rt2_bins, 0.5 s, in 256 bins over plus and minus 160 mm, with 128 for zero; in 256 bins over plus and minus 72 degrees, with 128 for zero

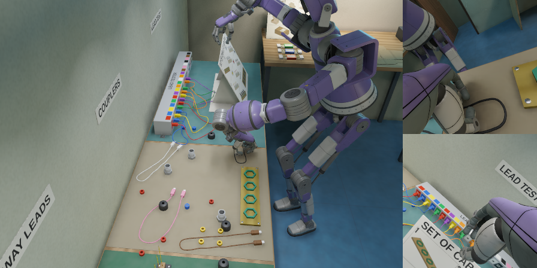R 442 -238 332, 1 -1 -100, 99 -16 1, 23, tips 15 27 125, 24 66 125, 6 66 125, -10 40 66. L 469 202 0, 0 0 -100, 100 7 0, 7, tips 18 -31 106, 18 -63 107, 6 -44 74, -10 -40 66. Base. Camera 912 1251 966, -19 -77 -60, -97 24 -1

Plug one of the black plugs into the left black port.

0 128 128 128 128 128 128 193 128 128 128 128 128 128 128 128 128 128 128 128 128 128 125 128 128 128 252 128 124 129 128 131 129 128 128 128 128 128 128 128 128 128
